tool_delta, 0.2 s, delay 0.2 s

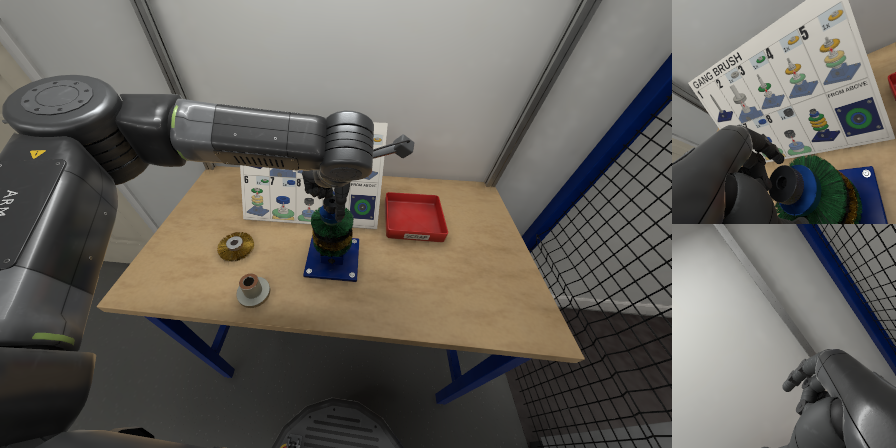R 380 83 250, -65 16 74, 71 -22 67, 42, tips 15 7 125, 15 85 126, 6 43 74, -10 40 66, -21 39 60. L -7 368 403, -1 100 0, 33 0 -94, 40, tips 15 -12 125, 15 -91 126, 6 -44 74, -10 -40 66, -21 -39 59. Base. Head 7 46. Camera 574, 0 73 69, 100 0 0

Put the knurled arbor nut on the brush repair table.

R500500501500500500500t500500500i500500500m500500501r500500499l501500500 L500491500500500500492t500496500i500511499m500500501r500500501l500500501 B500500500
